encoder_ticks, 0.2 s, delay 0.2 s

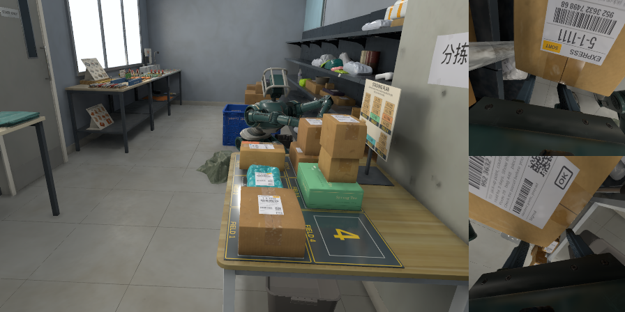R joints 100 8 -110 48 108 -84 -61, 608 -98 606, 0 -4 -100, 99 13 0, 74. L joints 116 16 -122 91 108 -74 28, 490 90 607, 8 16 -98, -60 -78 -17, 44. Torso joints 22. Base. Camera 1935 -1666 1307, -78 53 -34, 55 83 3
3183,2138,797,2588,3274,1088,1357,74,3363,2229,660,3080,3277,1210,2367,44,22,0,0,2048

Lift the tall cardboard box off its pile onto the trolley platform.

3184,2116,797,2595,3277,1091,1383,74,3348,2204,667,3033,3282,1202,2352,44,21,0,0,2048
